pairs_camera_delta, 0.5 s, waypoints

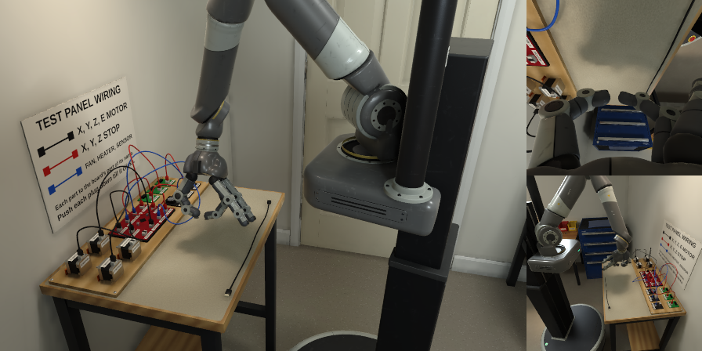R -160 109 1084, -9 99 10, 96 11 -25, 12, tips 0 -19 158, 30 125 157, 0 17 160, -30 125 157. Base. Camera 694, -1 -89 -45

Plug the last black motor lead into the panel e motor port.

position x=+80 y=+130 z=-117 rotation rx=-9.9 ry=+0.8 rz=-1.7 grip=-1 thumb thumb_x=+0 thumb_y=+0 thumb_z=+0 index index_x=+0 index_y=+0 index_z=+0 middle middle_x=+0 middle_y=+0 middle_z=+0 ring ring_x=+0 ring_y=+0 ring_z=+0 | base forward=+0 left=+0 turn_left=+0.0
